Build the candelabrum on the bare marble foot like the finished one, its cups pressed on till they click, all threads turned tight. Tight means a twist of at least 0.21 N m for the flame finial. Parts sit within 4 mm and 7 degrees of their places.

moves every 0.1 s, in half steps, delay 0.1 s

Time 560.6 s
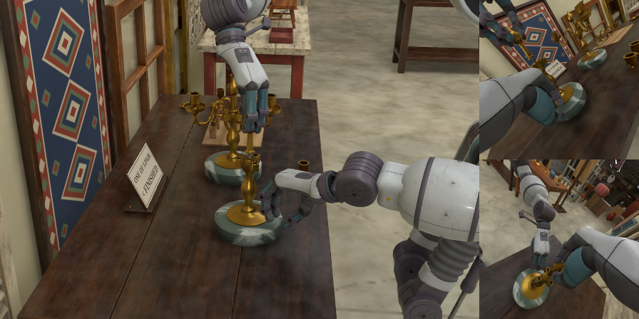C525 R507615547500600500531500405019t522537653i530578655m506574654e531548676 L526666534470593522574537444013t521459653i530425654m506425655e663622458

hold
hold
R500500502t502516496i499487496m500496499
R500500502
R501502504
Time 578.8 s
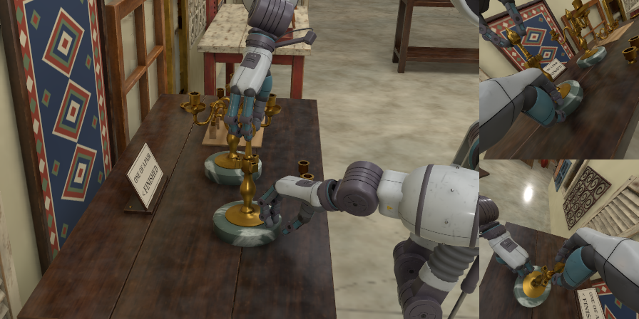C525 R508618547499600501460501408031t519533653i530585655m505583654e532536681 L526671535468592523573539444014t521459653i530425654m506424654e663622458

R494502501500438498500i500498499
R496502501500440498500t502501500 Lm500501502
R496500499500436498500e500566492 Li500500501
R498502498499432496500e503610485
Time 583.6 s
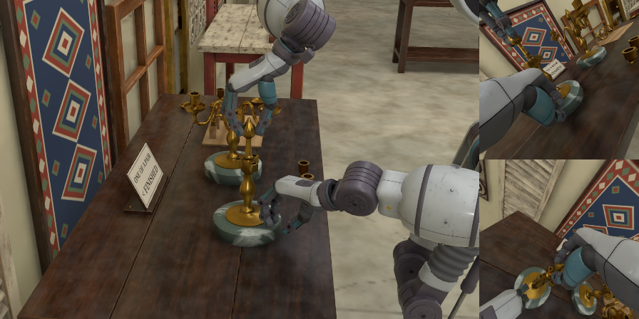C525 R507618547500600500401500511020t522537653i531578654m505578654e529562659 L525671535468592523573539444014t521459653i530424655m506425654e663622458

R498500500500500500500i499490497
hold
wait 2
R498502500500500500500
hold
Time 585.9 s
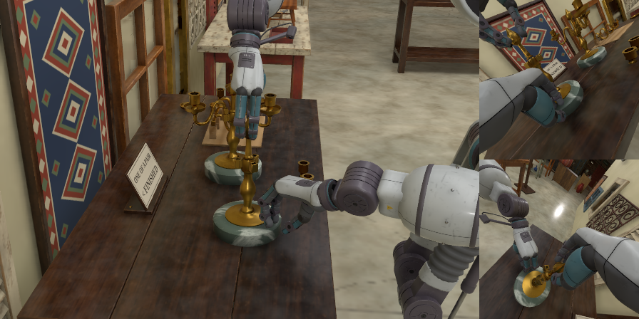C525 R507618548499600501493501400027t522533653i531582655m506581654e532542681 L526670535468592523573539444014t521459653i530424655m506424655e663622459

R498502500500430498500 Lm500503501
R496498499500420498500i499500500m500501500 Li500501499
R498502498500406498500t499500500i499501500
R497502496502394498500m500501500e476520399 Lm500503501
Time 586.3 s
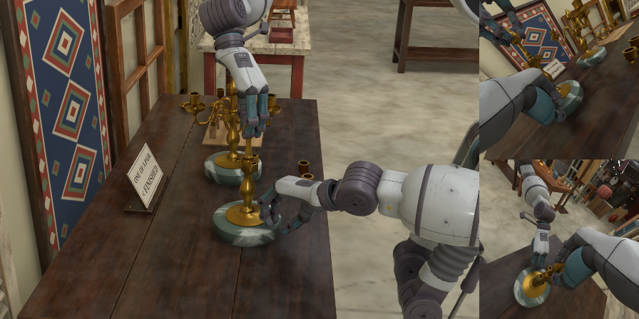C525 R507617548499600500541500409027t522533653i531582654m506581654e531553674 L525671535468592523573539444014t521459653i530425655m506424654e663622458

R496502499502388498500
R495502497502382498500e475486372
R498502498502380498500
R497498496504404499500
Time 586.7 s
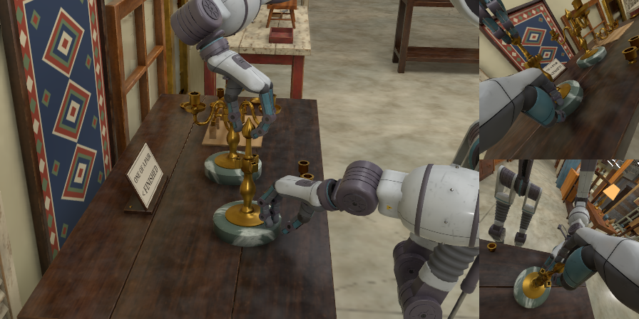C525 R507618548500600498596500472028t521533653i530582654m506582654e526555647 L525670535468592523573539444013t521459653i530425654m506425654e663622459

R499500496504448499500
Re496486478
hold
hold
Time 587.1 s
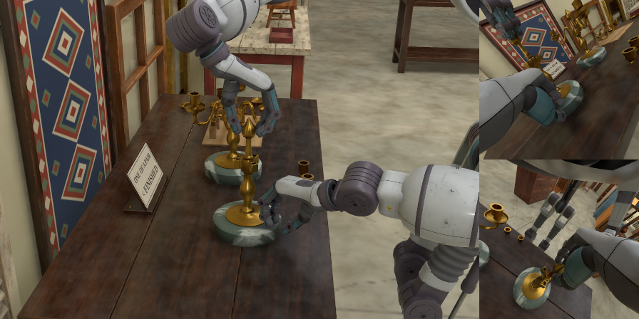C525 R507617548500600500600500505028t521533653i530582654m506582654e525553640 L526670535468592523573539444014t521459653i530425654m506424655e663622458

Lm500503501
hold
Rt500504500i500498501m500496500
R498502500500502500500t500505500i500497501m500495500
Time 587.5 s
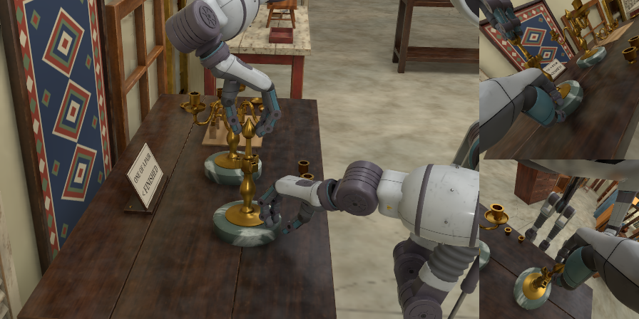C525 R507618548500600500600500505028t521533653i530582654m506582654e525553640 L526670535468592523573539444013t521459653i530425654m506425655e663622458

Rt500501500i500496500m500495500
R498502500500504500500i500494500m500495500
R498502498500526500500i500494500m501500500
R498504498500570500500t501504499i500498499m500499499e507514566
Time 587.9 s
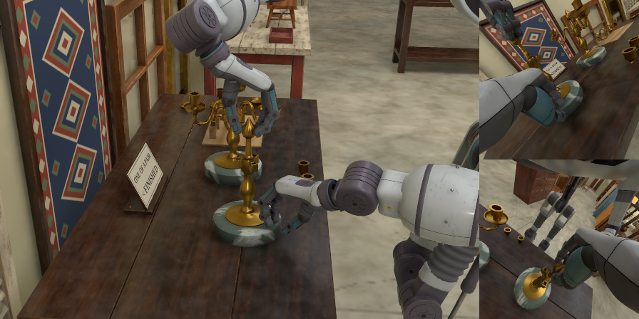C525 R507618548500600500600500503023t521534654i530578655m505577655e525553641 L526670535468592523573539444013t521459653i530425654m506425655e663622458

R498504498500604500500t501511498i500496498m500497499
R496504501498618500500t501516496i499493497m500495498e520514623 Lm500503500
R498502500498616500500t501517496i499490497m500494498
R498502498498612500500e526492615
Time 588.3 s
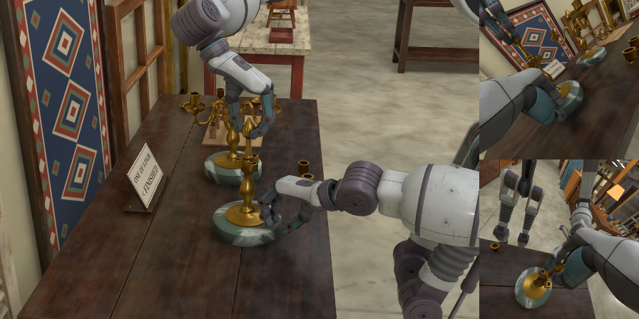C525 R507618548500600501585501447021t521536653i530578655m505577655e527556657 L526670535468592523573540444013t521459653i530425654m505425655e663622458

R498502498496604501500t502514497
R498502498496590501500t502514496e519460578
R498502498496578501500e511440557 Lm501503501
R496502499498572500500
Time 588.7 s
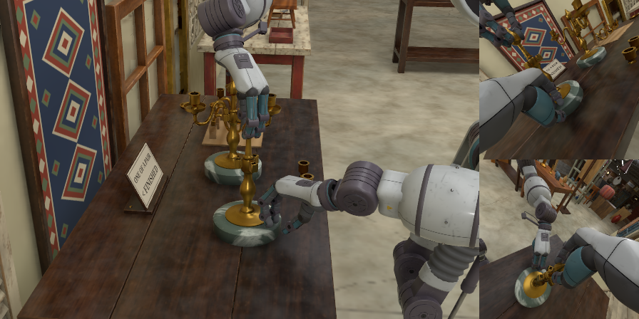C525 R507618547500600501530501405020t521537653i530578655m505577655e531551675 L526671535468592523573539444014t521459653i530425654m505424654e663622458

R498502498498570500500
R498502498498568502500e509494525
R498502500498566502500
R498502500498566500500
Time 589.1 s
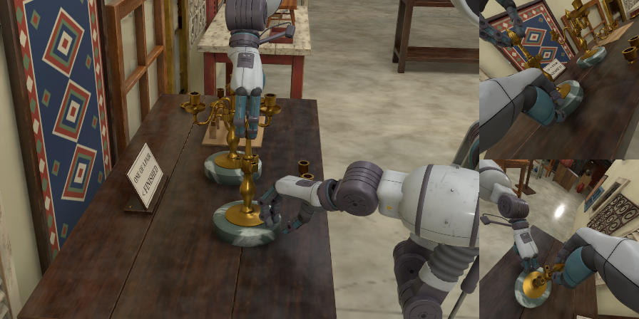C525 R507618547500600501477501403020t521536653i530578655m505577655e533544682 L526670535468592523573540444014t521459653i530425654m506424655e663622458

R498502498500570500500
R498502498500574502500t500514497
R498500498500580502500
R498500498500592502500e489542451
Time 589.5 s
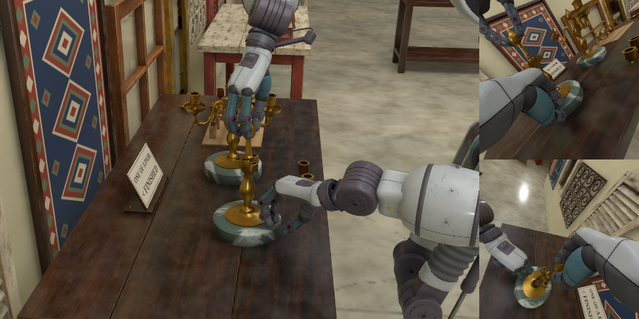C525 R507618547500600500434500425020t521537653i530578655m505577655e533550680 L526670535468592523573539444014t521459653i530425654m506424655e663622458

R498502498502602502500
R497500496502612502500e477540401
R500500498502612502500
R500500498502578502500 Lm500503500
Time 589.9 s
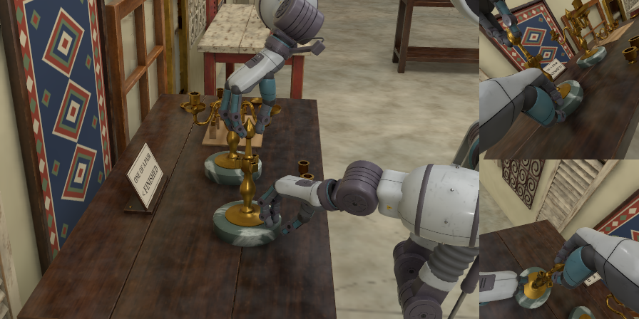C525 R507618547501600498401500486020t521537653i530578655m505577655e529560664 L525670535468592523573539444014t521459653i530425654m506424655e663622459

R500500498504534501500e491508455
R500500500
Rt501512497i500491497m501494498
R500500500502500500500t501510497i500492497m501495498 Lm500503501
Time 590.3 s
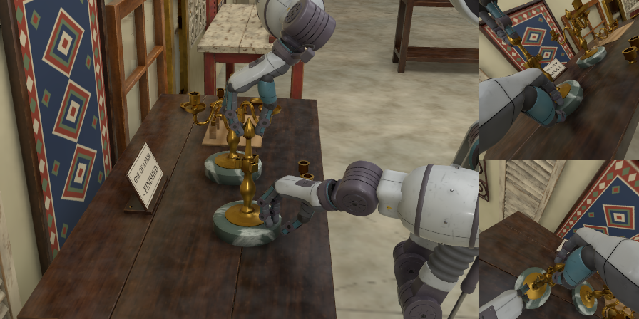C525 R507618546500600499401500511020t520537653i530578655m505577655e528561659 L525671535468592523573539444013t521459653i530425654m506425654e663622458

Rt501506499i500495499m501497499
Rt500501500i499500500m500499500
R500500500500478500500t500499500i499500500m499500500
R500502500500434498500i499501500m499501500e509470568
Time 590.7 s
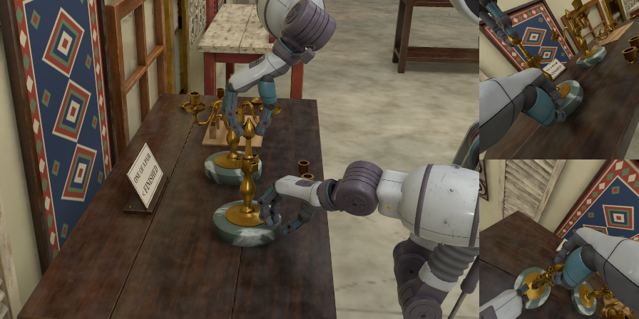C525 R507618547500600500401500511022t520536653i530579655m505578655e528561659 L525671535468592523573539444013t521459653i530425654m506425654e663622458

R498502502500400498500t500499500
R497500505500388498500t500499500i500501500m500501499e522454602
R497502505498392498500t500496500i500503500m500503500
R496500503498402498500i501503500m501504500e516454564
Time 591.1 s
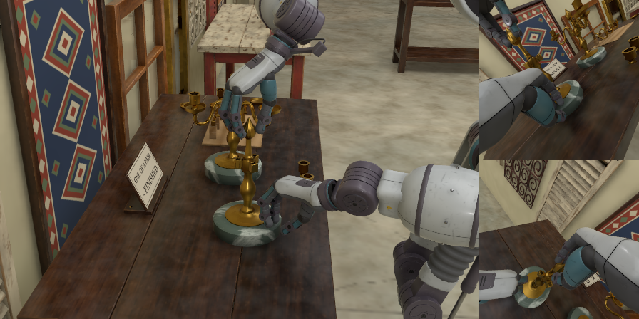C525 R507618547500600501410501456025t520535653i530581655m504579655e531554673 L526671535468592523573539444014t521459653i530425654m506424654e663622458

R498504500497410496500t500498500 Lm500503501
R496502501497418496500t500501500i500500499e499434518
R494502501497428496500t501502500m500500499
R492498502498434498500
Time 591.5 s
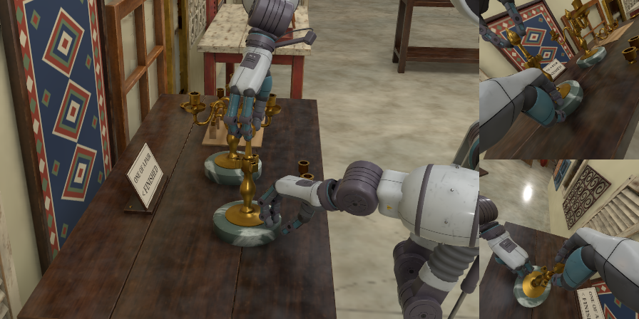C525 R508618547500600501460501409030t520532653i530583655m505583655e532540681 L526670535468592523573539444014t521459653i530425654m505424654e663622458

R496502499498438498500
R496502499500436498500
R498502498499432496500m501500500e500568480
R498500498499430496500
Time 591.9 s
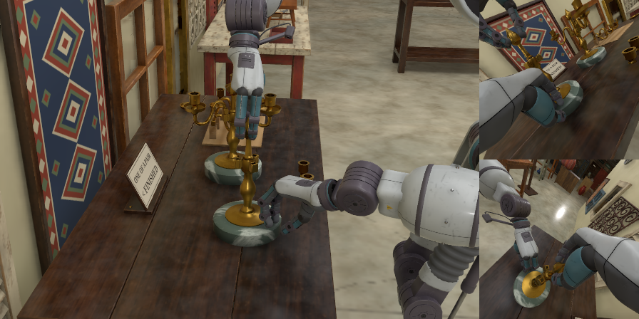C525 R507618547499600500496500400028t521534653i530582654m505583654e531541680 L526670535468592523573539444014t521459653i530425654m505424654e663622458

R496502501499428496500
R496500499500416498500
R498504498502404498500 Lm501503501
R497502496502392500500e475516393
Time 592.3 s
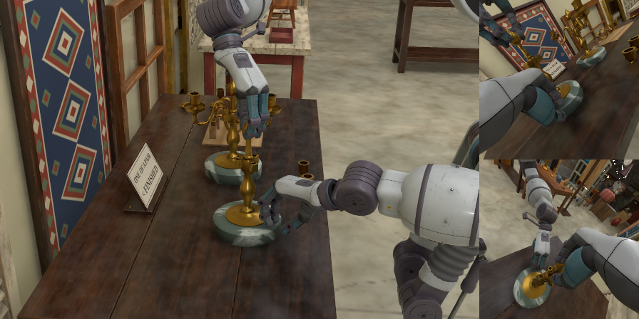C525 R507618548500600499546500411028t521534653i530582654m506583654e531553673 L526670535468592523573539444013t521459653i530425654m505425654e663622458

R496502499502386500500
R496500499504380499500e475484372
R498502500504382499500
R498498498504416499500e489476410
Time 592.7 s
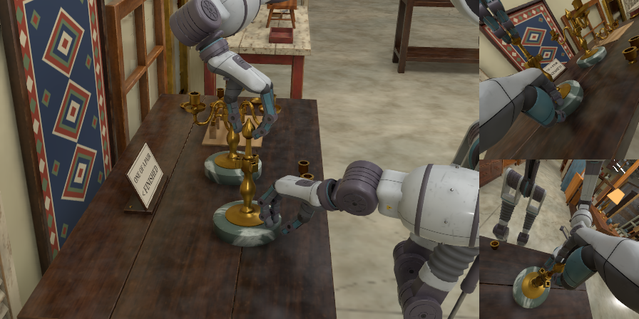C525 R507618548500600498595500468028t521534653i530582654m506583654e526556652 L525670535468592523573539444013t521459653i530425654m506425654e663622459

R498500498504462499500
Lm500503501
hold
hold
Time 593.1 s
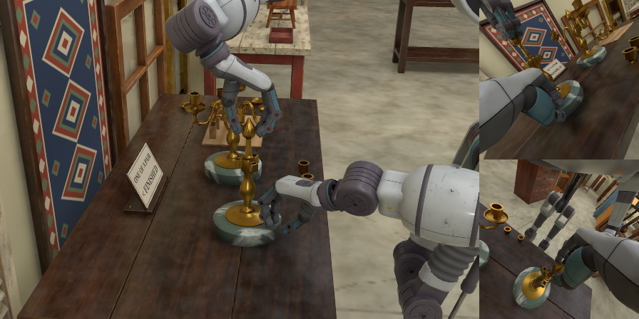C525 R507618548500600499600500504028t521533653i530582654m506583654e525553641 L526670535468592523573540444014t521459653i530425654m506424655e663622458

hold
Rt500502499i500501500m500499500
Rt500505500i500497500m500496500 Lm500502500
R498500500500502500500t500505500m500495500
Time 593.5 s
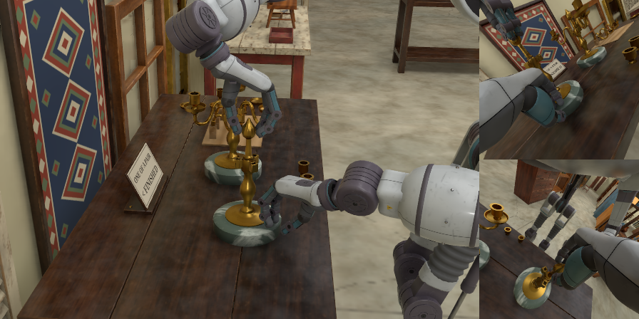C525 R507618548500600500600500504028t521534653i530583654m506582654e525553640 L526670535468592523573540444013t521459653i530425654m506425655e663622458

R498500498500512500500t500499500m500495500
R498502498500548500500i500496500m500495500
R500504498500588500500t501502500i500501501m499500500e508516586
R498504502500614500500t501509498i500498499m500500499
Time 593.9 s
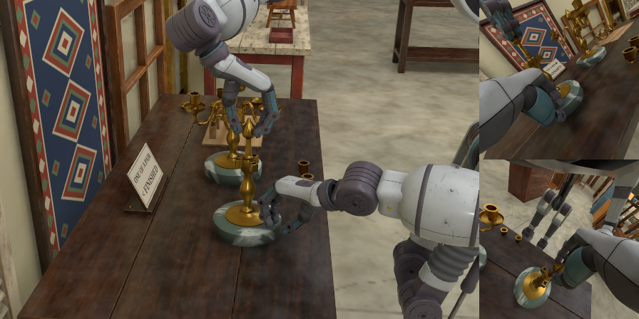C525 R507618547500600500600500492024t521534653i530580654m506577655e525554643 L526671535468592523573539444014t521459653i530425654m506424654e663622458

R498500502498618500500t501515497i500495498m500498499e522506624 Li500500501
R498500500496614501500t502517495i500491497m500496498 Lm500504501
R500498498496608501500t502515496m500495498e525482607 Li500499501
R502500498496596499500i499490498m500494498
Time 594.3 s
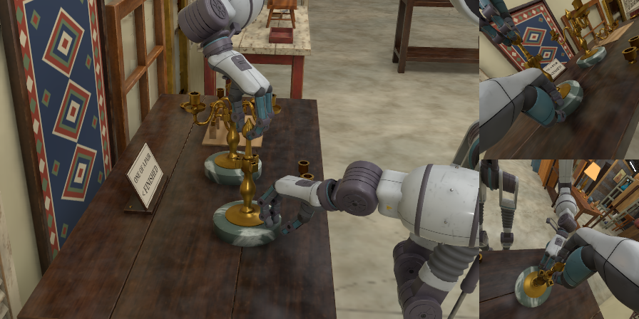C525 R507618548499600502566502425021t521538653i530580654m506578654e529555665 L525670535468592523573539444013t521459653i530426655m506425654e663622458

R500500498496582501500e513444565 Li500498500
R500500498496574501500 Lm500503501
R500500498498570500500t502515496m501496498
R500500498498568500500e509484527
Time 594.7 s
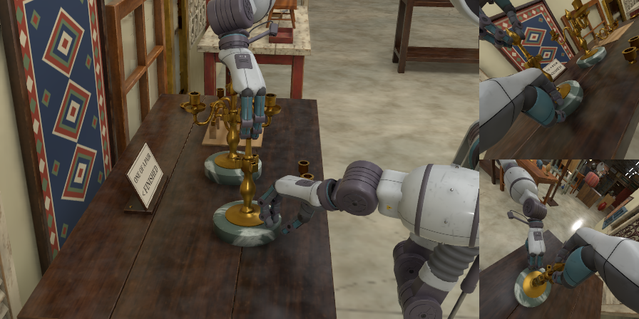C525 R507618547500600501505501400020t521537653i530579655m505577654e532543680 L525670535468592523573539444014t521459653i530424655m506425654e663622458

R498500498500566502500
R500500498498564502500
R500500498500566502500 Li500501500
R499500496500572500500
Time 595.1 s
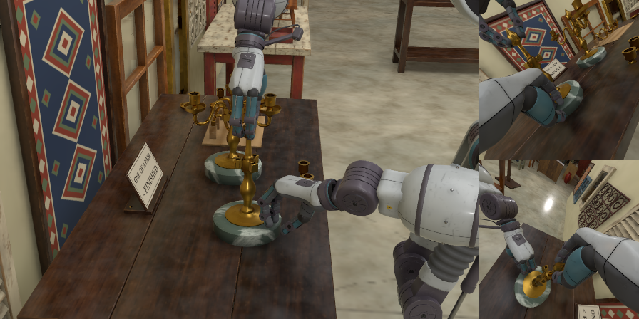C525 R507618547500600501467501406020t521537653i530579655m506577654e532543682 L526670535468592523573539444014t521459653i530424655m506425655e663622458

R497500496500576502500
R497498496500584502500
R499498496500594502500e485544442
R499498494500606502500
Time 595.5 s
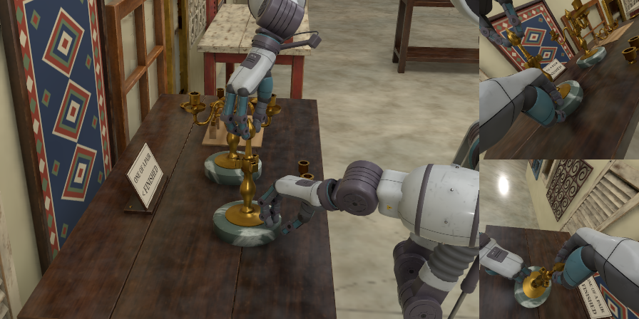C525 R507618547501600499419501441020t521538653i530579655m506577654e532553676 L526670535468592523573539444013t521459653i530425655m506425655e663622458

R499498494503614504500e477540392
R499496494505600503500 Lm500502501
R499496496505560503500
hold
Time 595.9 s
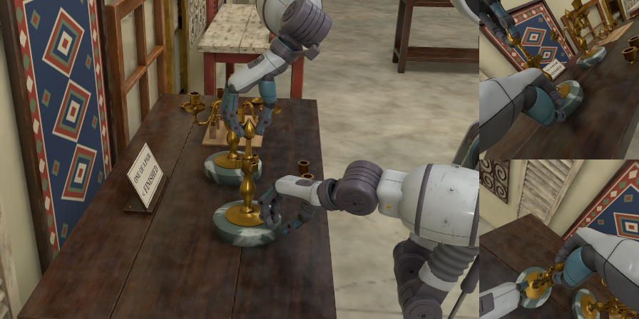C525 R507618547500600498400500501020t520538653i530579655m506578654e529559662 L525670535468592523573539444013t521459653i530425655m506425654e663622458

hold
Rt503512497i500492497
R500498498502490500500t501505499i500497499m500498500
R498498498502452498500t499500500i499500500m500501500e503472546 Lm501501501
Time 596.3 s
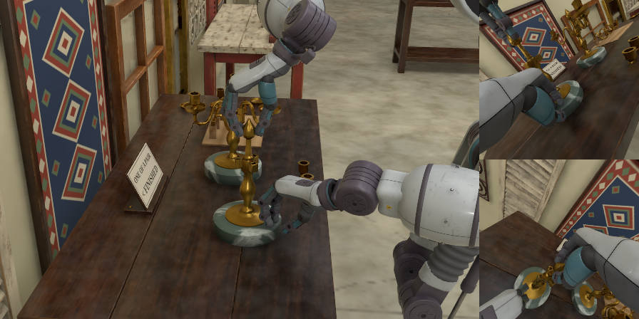C525 R507618547499600500401500510020t520538653i530579655m506578654e529561659 L525670535468592523573539444013t521459653i530425655m505425654e663622458

R498498500502412498500t499499500i500501500
R497500505500390498500i500501500m500501499e518452602
R499504504498390498500t500500499i500501500
R496502503498398498500t500498500i500502500m500502500e518456574
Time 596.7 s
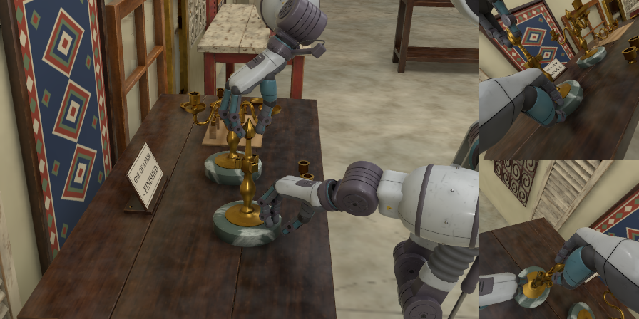C525 R507618547500600501411500454024t520535653i530581655m506580654e531552675 L526671535468592523573539444014t521459653i530425655m506424654e663622458

R496504503497408496500t500498500i500502500
R496502503497416496500e503436528 Li500499500m500502501
R496504503497424496500
R494500501498432498500
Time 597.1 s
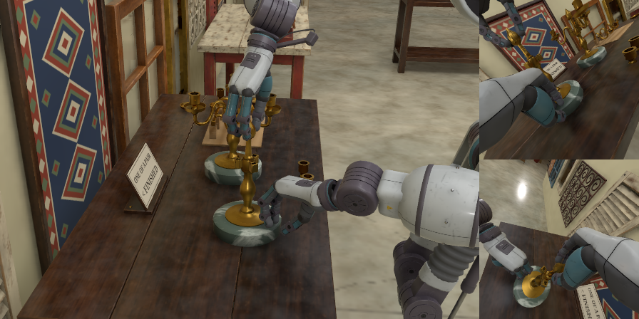C525 R508618547500600501449501414028t520534653i530583655m506581654e532544681 L526671535468592523573539444014t521459653i530425655m506424654e663622458

R494502501499436496500t501500500i500499500
R494502501499436496500m500501500
R496502499499434496500e501570485 Lm500503501
R498502498500430498500e506608477
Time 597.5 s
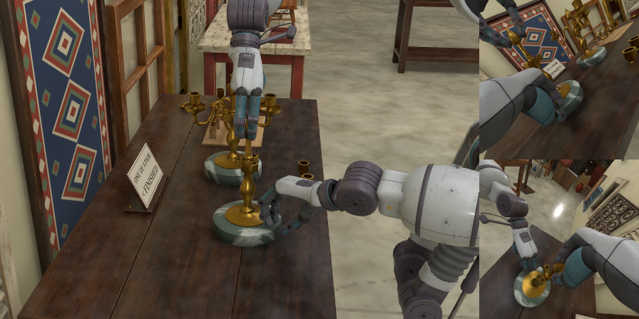C525 R507618547499600500498500400028t521534653i530582655m506582654e531544680 L526671535468592523573539444014t521459653i530424655m506424654e663622458

R500504500500426498500
R498502500500418498500
R498502498502406498500
R498504498504394497500
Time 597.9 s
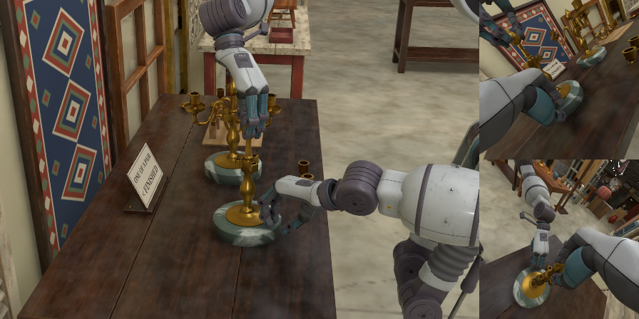C525 R507618548499600499542500409028t521534653i530582655m506582654e531556674 L525670535468592522573539444014t521459653i530424655m506425654e663622458

R498504498504386497500e473500381
R496502499502382498500
R496500501504380499500e478474376
R498500500504404499500 Lm500502501
